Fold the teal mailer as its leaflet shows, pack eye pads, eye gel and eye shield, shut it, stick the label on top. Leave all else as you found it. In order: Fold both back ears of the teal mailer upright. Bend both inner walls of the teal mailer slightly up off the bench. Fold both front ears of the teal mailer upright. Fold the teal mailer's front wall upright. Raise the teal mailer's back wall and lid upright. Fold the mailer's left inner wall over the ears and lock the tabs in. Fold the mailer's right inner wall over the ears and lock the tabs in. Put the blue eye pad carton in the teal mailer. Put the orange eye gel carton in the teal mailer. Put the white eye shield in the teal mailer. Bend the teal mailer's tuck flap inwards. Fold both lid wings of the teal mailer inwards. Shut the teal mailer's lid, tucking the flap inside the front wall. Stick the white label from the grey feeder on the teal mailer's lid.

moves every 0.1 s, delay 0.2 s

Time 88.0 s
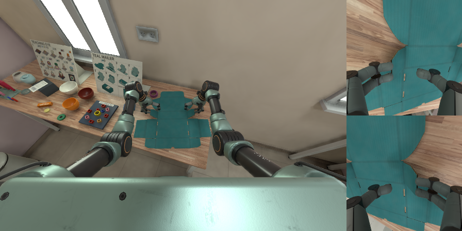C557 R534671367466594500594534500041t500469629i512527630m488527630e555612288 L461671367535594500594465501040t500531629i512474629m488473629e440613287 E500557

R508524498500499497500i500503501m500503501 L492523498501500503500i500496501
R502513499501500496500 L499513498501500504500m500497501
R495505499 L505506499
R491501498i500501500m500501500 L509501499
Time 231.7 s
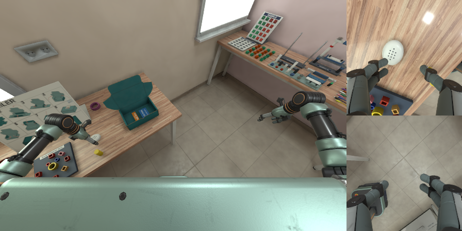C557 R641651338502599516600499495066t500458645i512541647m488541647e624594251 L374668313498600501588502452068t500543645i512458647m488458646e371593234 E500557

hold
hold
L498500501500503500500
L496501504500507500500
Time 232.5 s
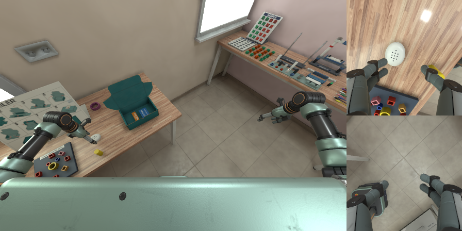C557 R641652338502599516600499495066t500458645i512541647m488541647e624594251 L371668316499600501579501439069t500544645i512457646m488457646e374596237 E500557

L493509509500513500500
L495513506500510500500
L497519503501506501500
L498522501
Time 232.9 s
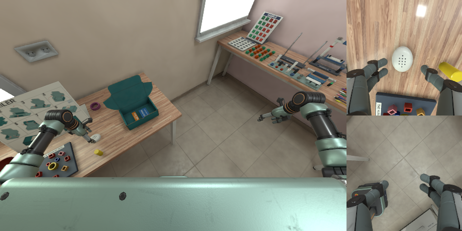C557 R641652338502599516600499495066t500458645i512541647m488541647e624594251 L368673320500600501566501425069t500544645i512457646m488457646e378602242 E500557

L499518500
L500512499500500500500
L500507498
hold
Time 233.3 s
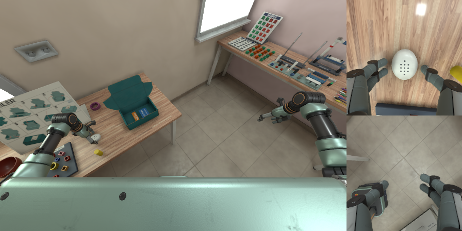C557 R641652338502599516600499495066t500458645i512541647m488541647e624594251 L368681321499600501564502423069t500544645i512457646m488457646e383607243 E500557

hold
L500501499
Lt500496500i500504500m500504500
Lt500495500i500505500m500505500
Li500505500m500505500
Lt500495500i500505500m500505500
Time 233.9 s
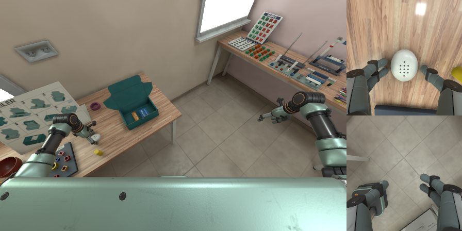C557 R641652338502599516600499495066t500458645i512541647m488541647e624594251 L368681321499600501564501423067t500543645i512458646m488459646e383607244 E500557

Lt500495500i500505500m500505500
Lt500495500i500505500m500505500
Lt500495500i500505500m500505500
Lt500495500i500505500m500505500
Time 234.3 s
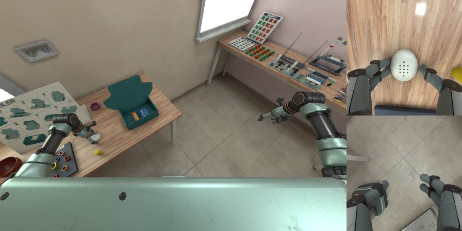C557 R641652338502599516600499495066t500458645i512541647m488541647e624594251 L368681321499600501564501423059t500540645i512464646m488464646e383607244 E500557

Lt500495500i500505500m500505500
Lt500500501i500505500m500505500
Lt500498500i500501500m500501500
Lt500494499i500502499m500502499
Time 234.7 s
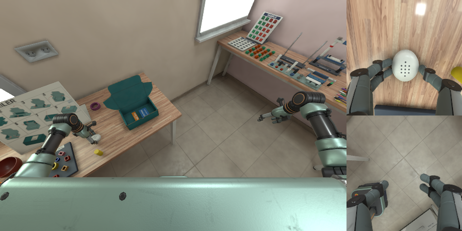C557 R641652338502599516600499495066t500458645i512541647m488541647e624594251 L368681321499600501564501423053t500539646i512468647m488469647e383607244 E500557

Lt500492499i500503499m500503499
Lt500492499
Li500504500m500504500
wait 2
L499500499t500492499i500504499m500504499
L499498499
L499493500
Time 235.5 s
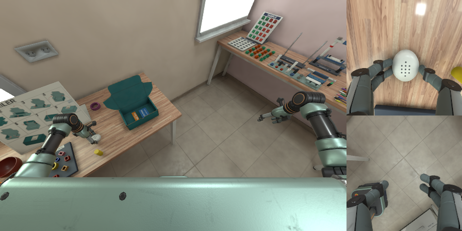C557 R641652338502599516600499495066t500458645i512541647m488541647e624594251 L368681321499600501564501423052t500538645i512468646m488469647e383607244 E500557

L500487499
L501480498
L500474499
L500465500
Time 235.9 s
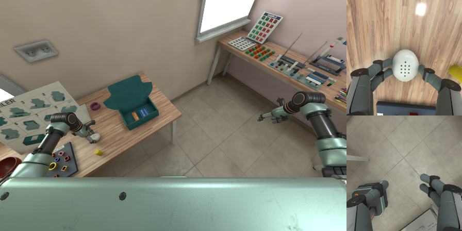C557 R641652338502599515600499495066t500458645i512541647m488541647e624594251 L368676321499600501564502423052t500537645i512468646m488468646e380604242 E500557

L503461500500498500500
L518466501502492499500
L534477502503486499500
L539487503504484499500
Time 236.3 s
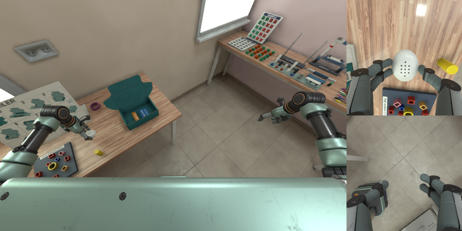C557 R642652338502599515600498495066t500458645i512541647m488541647e624594251 L371662321499600502568502427052t500537645i512468646m488468646e374596241 E500557

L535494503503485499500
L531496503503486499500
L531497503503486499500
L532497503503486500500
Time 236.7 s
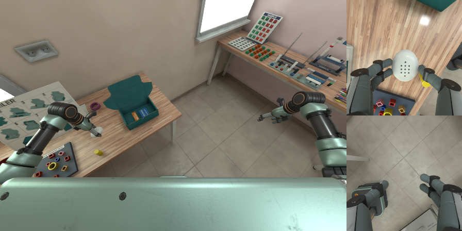C557 R641652338502599515600499495066t500458645i512541647m488541647e624594251 L386658323499600507582505443052t500537645i512468646m488468646e377601240 E500557

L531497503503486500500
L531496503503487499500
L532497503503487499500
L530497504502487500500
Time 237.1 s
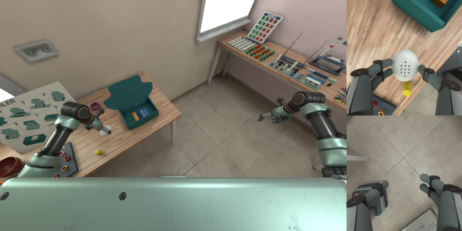C557 R641652338502599516600499495066t500458645i512541647m488541647e624594251 L399657325497599511592507462052t500537645i512468646m488468646e387611241 E500557

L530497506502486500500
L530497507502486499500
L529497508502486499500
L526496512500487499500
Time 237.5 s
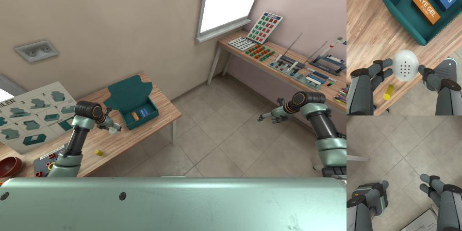C557 R641652338502599515600499495066t500458645i512541647m488541647e624594251 L412656327496599513598507481052t500537645i512468646m488468646e403621244 E500557

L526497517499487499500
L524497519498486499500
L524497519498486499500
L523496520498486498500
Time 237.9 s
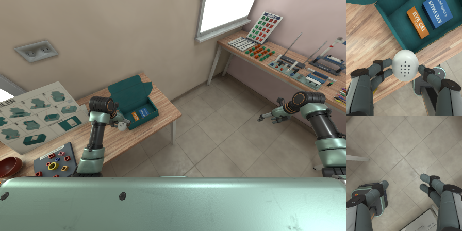C557 R641652338502599516600499495066t500458645i512541647m488541647e624594251 L423655334494599511600505501052t500537645i512468646m488468646e422627254 E500557

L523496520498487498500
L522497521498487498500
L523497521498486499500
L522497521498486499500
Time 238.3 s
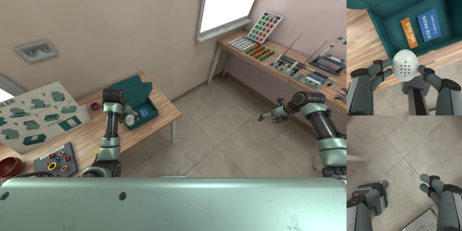C557 R641652338502599516600499495066t500458645i512541647m488541647e624594251 L433654343495600507598503521052t500537645i512468646m488468646e435625265 E500557

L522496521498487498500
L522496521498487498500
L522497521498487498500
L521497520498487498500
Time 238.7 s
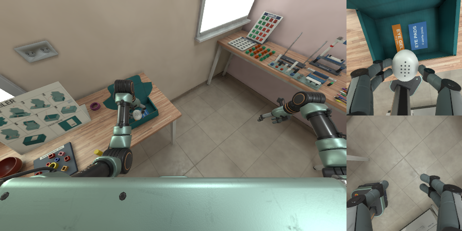C557 R641652338502599516600499495066t500458645i512541647m488541647e624594250 L443653352496600502592503540052t500537645i512468646m488468646e445620275 E500557

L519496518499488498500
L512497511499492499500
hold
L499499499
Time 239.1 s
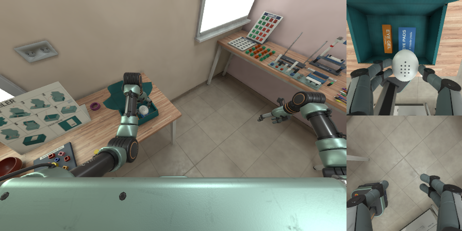C557 R641652338502599515600499495066t500458645i512541647m488541647e624594250 L451652359498600499584502554052t500537645i512468646m488468646e449615283 E500557

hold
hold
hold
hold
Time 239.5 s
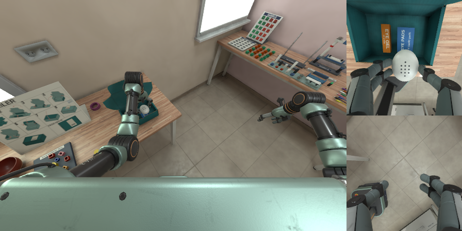C557 R641652338502599515600499495066t500458645i512541647m488541647e624594250 L451652360498600499584502554052t500537645i512468646m488468646e449614283 E500557

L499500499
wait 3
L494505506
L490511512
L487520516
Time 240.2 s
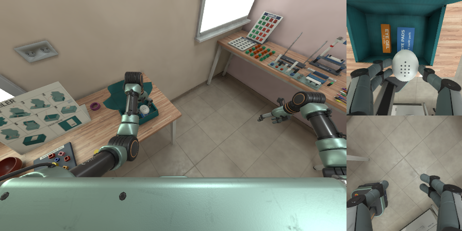C557 R641652338502599516600499495066t500458645i512541647m488541647e624594251 L450653361498600499584502554052t500537645i512468646m488468646e448614284 E500557

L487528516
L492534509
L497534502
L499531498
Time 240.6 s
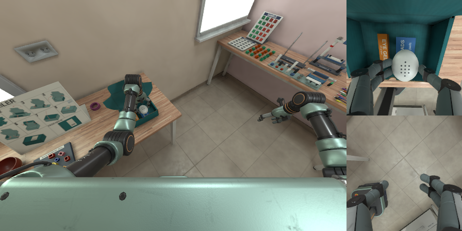C557 R641652338502599515600499495066t500458645i512541647m488541647e624594250 L446664367498600498584502554052t500537645i512468646m488468646e445611288 E500557

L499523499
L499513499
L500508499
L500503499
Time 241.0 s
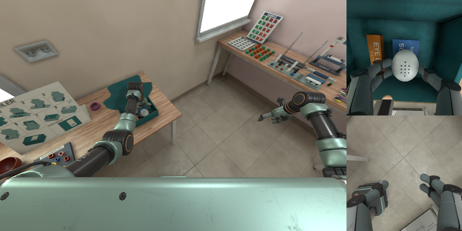C557 R641652338502599516600499495066t500458645i512541647m488541647e624594250 L446675367498600499584502554052t500537645i512468646m488468646e444612288 E500557

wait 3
Lt500497500i500503500m500503500
Lt500501500i500501500m500501500
Lt500502500i500498500m500498500
Lt500503500i500497500m500497500
Lt500503500i500496500m500496500
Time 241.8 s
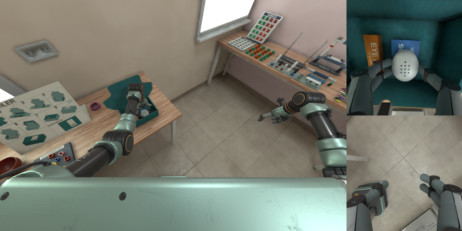C557 R641652338502599516600499495066t500458645i512541647m488541647e624594250 L446676367498600499584502554055t500539645i512467646m488467647e444612288 E500557

Lt500504500i500493500m500493500
Lt500502500
Lm500495500
L499499499
hold
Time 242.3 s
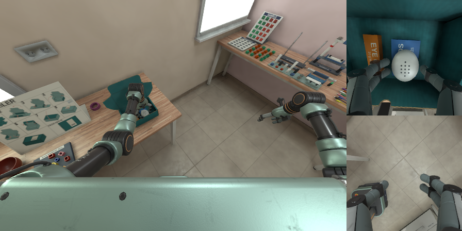C557 R641652338502599516600499495066t500458645i512541647m488541647e624594250 L446676367498600499584502554064t500542645i512460646m488461647e444612288 E500557

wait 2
R488495501502494502500t500509500i500492500m500492500 L499488499
R477492503504488503500t500502500i500498500m500498500 L499475498
R471490504504485504500t500505500i500496500m500496500 L502460496
R470489505504485504500t500505500i500495500m500495500 L505452491
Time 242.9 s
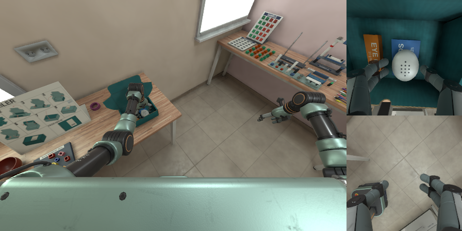C557 R638651338499598517600500500059t500462646i512538647m488538647e624593249 L446673367498600499584502554066t500542645i512460646m488459646e444612287 E500557

R469489506505484505500t500505500 L510451483503504498500
R470490505505485505500t500505500i500495500m500495500 L513457476506511496500
R470490505505485505500i500498500m500498500 L511464478510521494500
R470489505505484505500t500505499i500496499m500496499 L507467485514529492500
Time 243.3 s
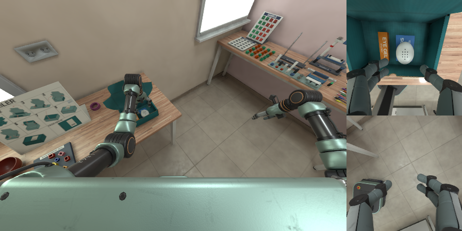C557 R626647341489597522597506523050t500466646i512533647m488533647e624594248 L449654362500600502586499551066t500542645i512459646m488459646e448616282 E500557

R469489505504484504500t500502500i500498500m500498500 L503471490517533490500
R470490506504485504500t500499500 L502472492517534489500
R469490506505485505500t500499500 L503472491517535489500
R470490506505485505500t500499500 L503471491518534490500
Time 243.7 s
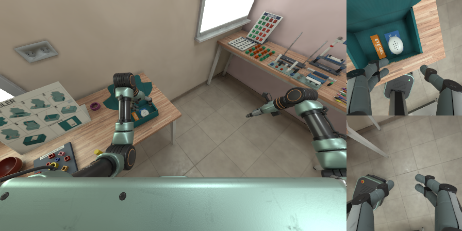C557 R613643344478594525589509545043t500470645i512530647m488530647e622596251 L453640357517596521598481509066t500542645i512459646m488459646e441621274 E500557

R471490505505484504500 L504470491518534490500
R470490505504484504500 L504471492517534489500
R470490506504485505500 L503471492517535489500
R470490506504485505500 L503472493517534489500
